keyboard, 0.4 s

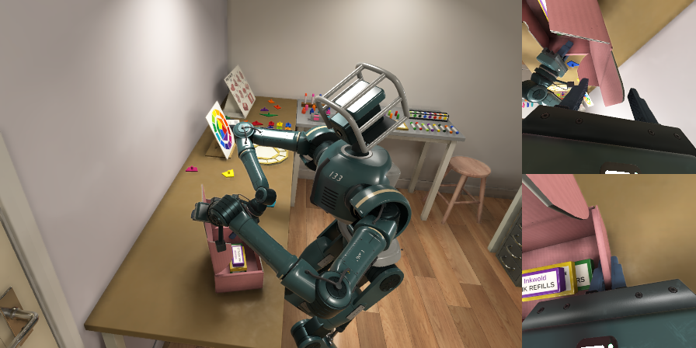R -68 877 977, -57 82 -10, -17 0 99, 9. L -129 643 787, -34 66 67, -94 -31 -17, 72. Base. Camera 916, 2 52 85, 100 -5 0

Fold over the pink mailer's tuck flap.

R> x9 L> f2 w2 x58
